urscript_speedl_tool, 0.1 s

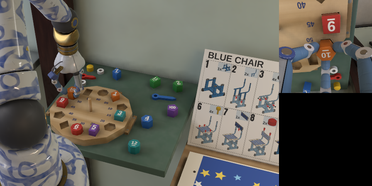R -214 885 1147, 0 100 1, -58 -1 82, 28, tips 0 -21 146, 20 12 146, -18 11 147. Base. Camera 935, 0 62 79, 100 0 0

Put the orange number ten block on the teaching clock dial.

speedl(in_tool([-0.002, 0.000, 0.026, 0.00, 0.00, 0.00]), a=5)
rq_move(233)
set_thumb([0.000, -0.013, 0.002])
set_index([0.012, 0.001, 0.007])
set_middle([-0.029, 0.012, 0.016])
set_base([0.000, 0.000, 0.00])
